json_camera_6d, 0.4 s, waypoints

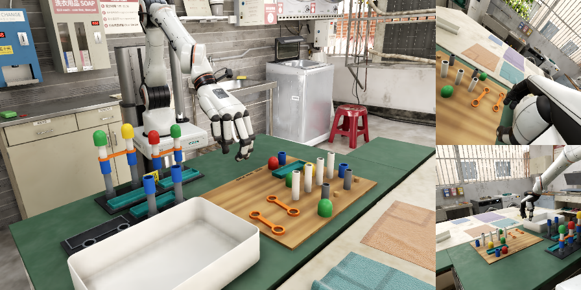R 45 16 890, 9 95 31, 56 21 -80, 55, tips 21 29 176, 34 104 178, 9 104 178, -14 57 94, -31 55 84. Base. Camera 1317, -6 -94 -34
{"arm": {"position": [0.045, 0.016, 0.890], "rotation": [0.821, -0.242, 0.517, 0.564, 0.206, -0.799], "gripper": 0.055, "thumb": [0.021, 0.029, 0.176], "index": [0.034, 0.104, 0.178], "middle": [0.009, 0.104, 0.178], "ring": [-0.014, 0.057, 0.094], "little": [-0.031, 0.055, 0.084]}, "base": [0.000, 0.000, 0.000]}

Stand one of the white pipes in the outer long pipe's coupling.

{"arm": {"position": [0.181, 0.001, 0.933], "rotation": [0.816, -0.246, 0.524, 0.571, 0.198, -0.797], "gripper": 0.055, "thumb": [0.021, 0.029, 0.176], "index": [0.034, 0.105, 0.178], "middle": [0.009, 0.104, 0.178], "ring": [-0.014, 0.057, 0.094], "little": [-0.030, 0.055, 0.085]}, "base": [0.000, 0.000, 0.000]}
